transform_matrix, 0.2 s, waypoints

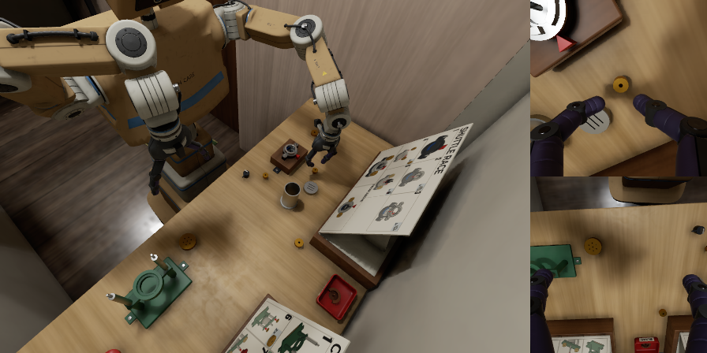R 369 -176 285, 0 0 -100, 0 100 0, 126, tips 0 -74 146, 0 74 147. L 510 246 72, -1 0 -100, 41 91 -1, 27, tips 0 23 146, 0 -21 146. Base. Camera 736 -299 832, -35 41 -85, 70 71 6
right matrix: -1.000 0.000 -0.002 0.369 0.000 1.000 -0.001 -0.176 0.002 -0.001 -1.000 0.285; gripper: 0.126; thumb: 0.000 -0.074 0.146; index: 0.000 0.074 0.147
left matrix: -0.913 0.408 -0.008 0.510 0.408 0.913 -0.002 0.246 0.007 -0.005 -1.000 0.072; gripper: 0.027; thumb: 0.000 0.023 0.146; index: 0.000 -0.021 0.146
base: 0.000 0.000 0.000

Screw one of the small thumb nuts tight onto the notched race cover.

right matrix: -1.000 0.000 -0.002 0.368 0.000 1.000 -0.001 -0.176 0.002 -0.001 -1.000 0.285
left matrix: -0.970 0.241 -0.002 0.511 0.241 0.970 -0.001 0.247 0.002 -0.002 -1.000 0.065; gripper: 0.030; index: 0.000 -0.022 0.146
